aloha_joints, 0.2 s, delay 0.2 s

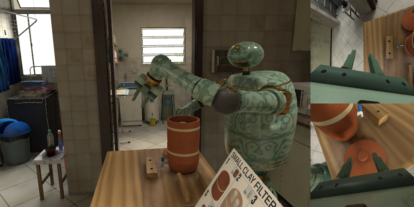R joints 38 64 -54 125 -120 51 -34, 412 -158 70, 26 65 -71, 93 -37 0, 60. L joints 104 33 -70 82 -116 87 -86, 633 109 378, 45 -47 -76, -79 19 -59, 39. Torso joints 302. Base. Camera 635 1065 540, -8 -98 -18, -100 8 -2
[1.819, 0.579, -1.214, 1.431, -2.030, 1.519, -1.500, 0.35, 0.672, 1.110, -0.951, 2.177, -2.091, 0.882, -0.596, 0.54, 0.302, 0.000, 0.000, 0.000]

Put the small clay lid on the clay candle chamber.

[1.819, 0.579, -1.214, 1.431, -2.030, 1.519, -1.501, 0.35, 0.669, 1.014, -0.987, 2.114, -2.180, 0.886, -0.572, 0.54, 0.302, 0.000, 0.000, 0.000]
